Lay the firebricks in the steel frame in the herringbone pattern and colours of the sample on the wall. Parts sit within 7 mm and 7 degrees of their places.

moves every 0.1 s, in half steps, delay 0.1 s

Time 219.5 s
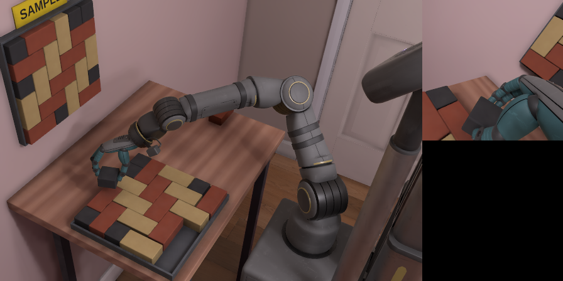C541 R455712454482594472402484510039t513513605i517565605m503565605e562674495

R573496451498444499500
R573496451498444499500
R574498449498446499500
R574498449498446499500
R574498449498446499500
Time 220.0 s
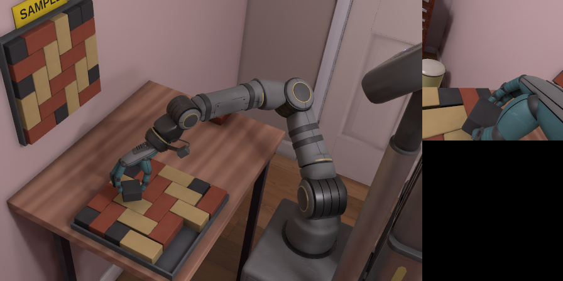C541 R471712443495595468406485471039t513513605i517565605m503565605e566685505

R572498449498444499500e484552526
R572498449498444499500e478552521
R572498449500444500500e476548516
R574500449500446500500e474542510
R575506448501446498500
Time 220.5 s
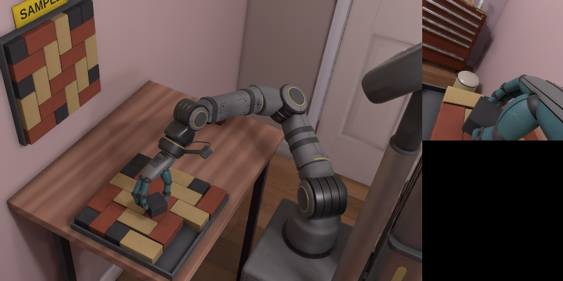C541 R486712432507594468423484438039t513513605i517565605m503565605e562694509

R572512450499448497500
R563526455499454497500
R553534464498462499500
R535530476500474500500
hold
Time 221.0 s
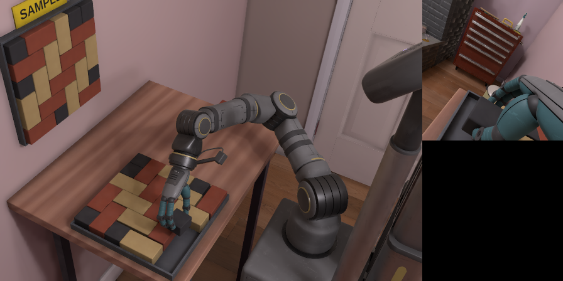C541 R499716424517594472446485417039t513513605i517565605m503565605e558700510

hold
hold
hold
hold
R499512502499498497500
R497526503497496497500
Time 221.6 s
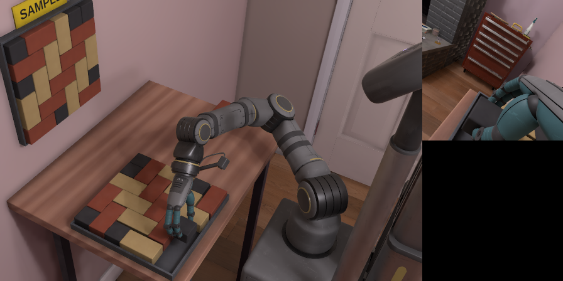C541 R500717422518594473449485415039t513513605i517565605m503565605e557701510

R497542503
R498550504499496497500
R498548504
R498538504e501522507
R499524502
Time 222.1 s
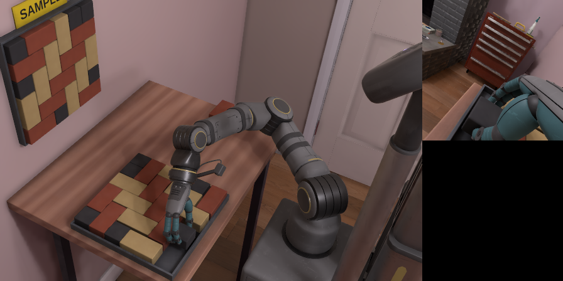C541 R500726423520594472451485414039t513513605i517565605m503565605e557705511

R499512502
hold
hold
Rt500520496i500488498m500493499
R499500502t500507499i500496500m500498500
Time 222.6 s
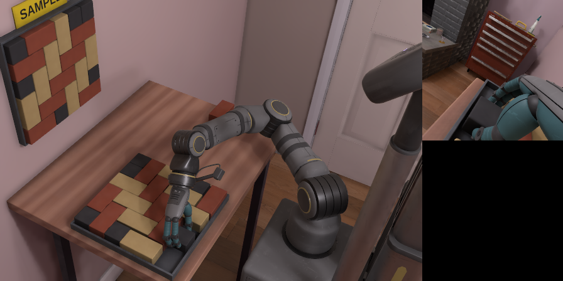C541 R499728423521594472451485414041t513512605i517566605m503566605e557706511

Rt500499500i500501500m500501500
Rt500499500i500501500m500501500
Rt500498500i500501500m500502500
R500500500t500498500i500502500m500502500
Rt500494500i500504500m500505500
R500500500502500501500t500496500i500505500m500503500
R501496498513500501500t500498500i500502500
R502494496525498502500
R502492494537496505500t500501500
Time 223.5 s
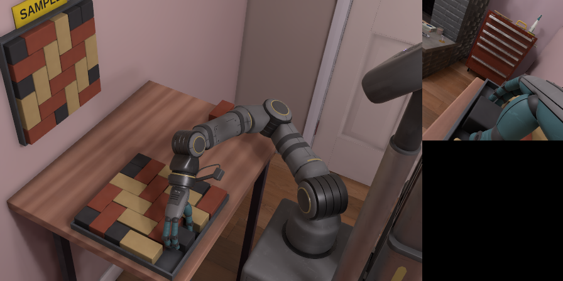C541 R499728423520595475451488414051t513507605i517571605m503571605e556703510

R502492494543496506500
R503492493548496505500
R503492493548496505500
R503492493548494505500
R504492495546496505500
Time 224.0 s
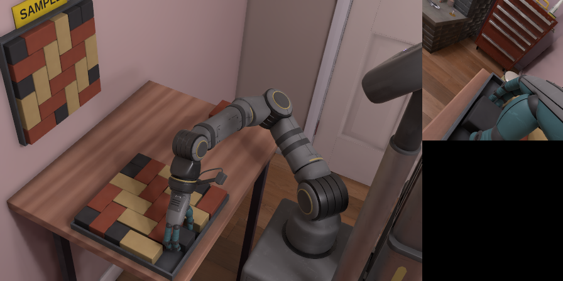C541 R500727423517598505454512412050t513508605i517571605m503571605e553689501

R507494503540496504500
R509496515529498504500e501472477
R513498525516498503500
R515498531
R515498531
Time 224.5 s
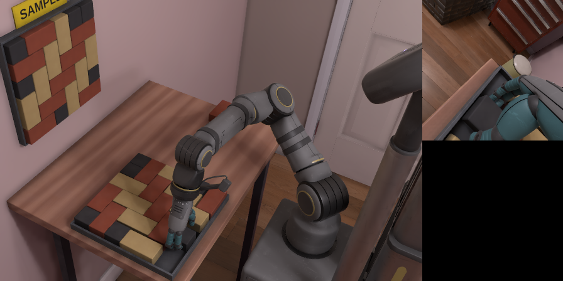C541 R501726425515595526455530416050t513508605i517571605m503571605e553683497

R511498524
hold
hold
hold
R501500503
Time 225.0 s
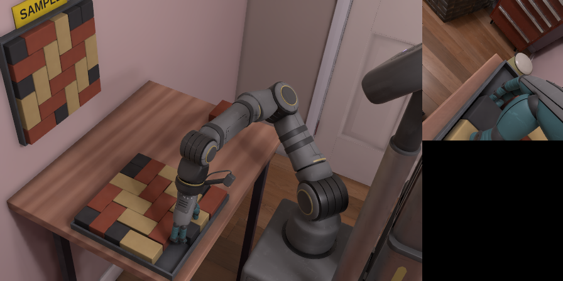C541 R503726428514595527455530416050t513508605i517571605m503571605e555684499

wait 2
Ri501499500m500499500
hold
R500486500
R499466497
R501446513500508500500m501498500
R507440544497518501500m500499500
R513448582494532504500i499500500e564504539
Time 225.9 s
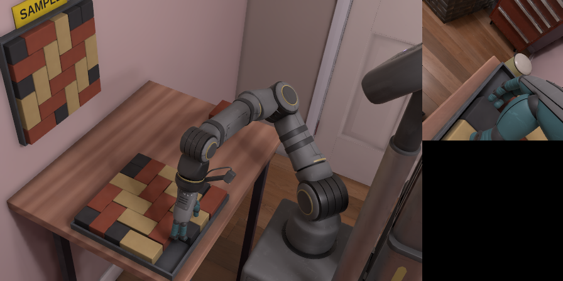C541 R503721429515595526454530417050t513508605i518570605m504570605e557682499

R518466610491542505500e588520558
R520484629492548508500
R524492637492550508500
R525496637492552508500
R525498637492552508500
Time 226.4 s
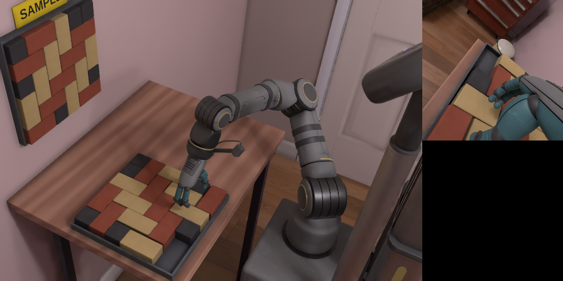C541 R506716448517597518433524430050t513508605i517570605m503570605e572685508

R525498637493552510500e610540524
R525500637493552510500e604542517
R525498637495552511500
R525500637496552509500
R525500637498552510500
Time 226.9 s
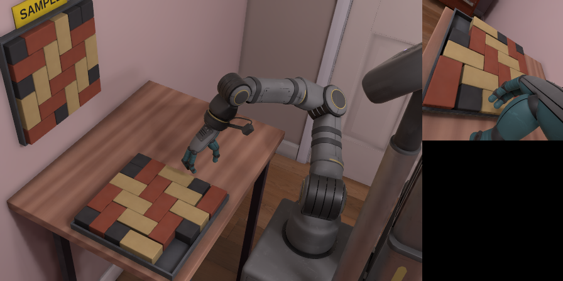C541 R511715477514599506410515459050t513508605i517570605m503570605e597694513

R525500637498552510500
R525498637498552510500e569524486
R525498637500552511500e561522485
R525498637500552511500e553518484
R526500636502552512500e547512483
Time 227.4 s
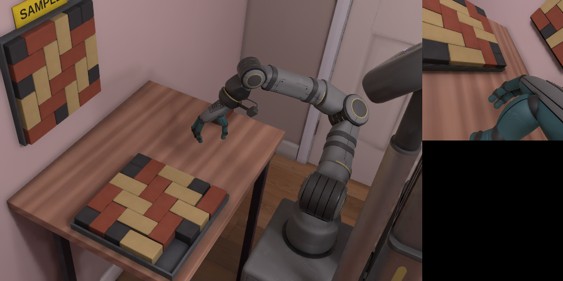C541 R516715504508600500401508493050t513508605i517570605m503570605e611699510

R526500636502552512500e540508483
R526500636503552512500e533504484
R526502636504554511500e525502487
R526506636506554511500
R523518623504548511500
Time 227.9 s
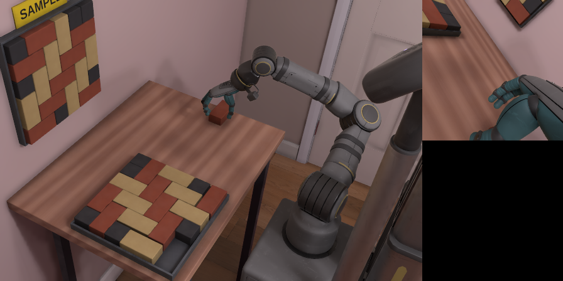C541 R521715530500600499404500528050t513508605i517570605m503570605e617700507

R519532602505540509500
R512536573504528506500
R506526542
R503514519
hold
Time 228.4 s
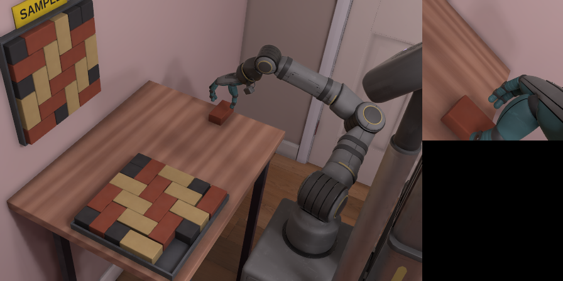C541 R524720547495600502413495549050t513508605i517570605m503570605e619701507

hold
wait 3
R498500499
R496502498
hold
hold
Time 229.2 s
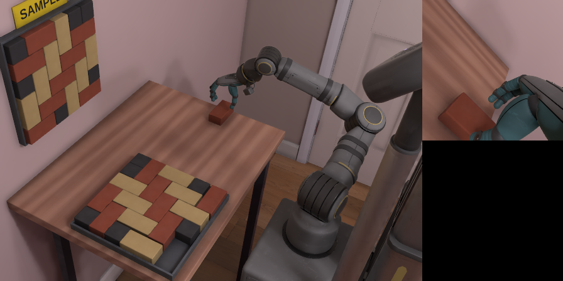C541 R524721547495600502413494549050t513508605i517570605m503570605e619701507

hold
R500510500
R499522502
R499532502e506516501
R497534501e506518502
R498526499e504514502
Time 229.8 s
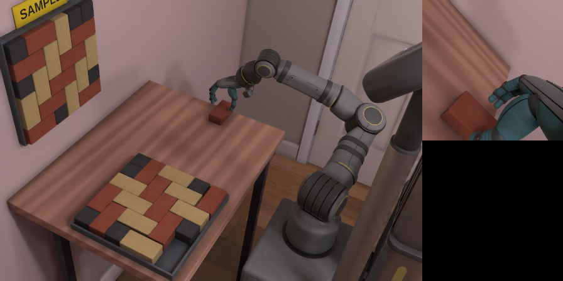C541 R524724547495600502413494549050t513508605i517570605m503570605e620703507

Re502506501
R500506500503502499500
hold
hold
R498500499500500500500
